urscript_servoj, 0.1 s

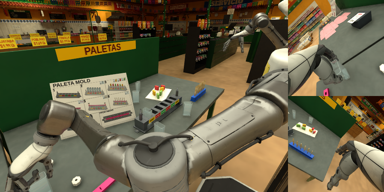R joints -22 80 66 126 95 -98 23, 371 -562 1153, 0 0 -100, 100 0 0, 104, tips 9 -10 133, 25 112 135, 7 113 135, -11 113 131. L joints 33 79 -38 80 47 -88 100, 567 755 890, -1 0 -100, 1 -100 0, 49, tips 13 -17 134, 26 -83 135, 7 -83 135, -11 -44 68. Torso joints 661. Base. Camera 120 734 1328, 61 -66 -44, -74 -67 -1
servoj([-0.3818, 1.3933, 1.1589, 2.1969, 1.6538, -1.7045, 0.4058]) # right
rq_move(0) # right
set_thumb([0.009, -0.010, 0.133]) # right
set_index([0.025, 0.112, 0.135]) # right
set_middle([0.007, 0.113, 0.135]) # right
set_ring([-0.011, 0.113, 0.131]) # right
servoj([0.5795, 1.3765, -0.6681, 1.3959, 0.8260, -1.5360, 1.7377]) # left
rq_move(134) # left
set_thumb([0.013, -0.017, 0.134]) # left
set_index([0.026, -0.083, 0.135]) # left
set_middle([0.007, -0.083, 0.135]) # left
set_ring([-0.011, -0.044, 0.068]) # left
set_torso([0.661])
set_base([0.000, 0.000, 0.0000])

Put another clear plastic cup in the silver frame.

servoj([-0.3819, 1.3925, 1.1597, 2.1971, 1.6538, -1.7049, 0.4052]) # right
servoj([0.5667, 1.4106, -0.6460, 1.4839, 0.8419, -1.5577, 1.7326]) # left
rq_move(172) # left
set_thumb([0.014, -0.029, 0.132]) # left
set_index([0.025, -0.075, 0.135]) # left
set_middle([0.006, -0.076, 0.134]) # left
set_ring([-0.011, -0.044, 0.066]) # left
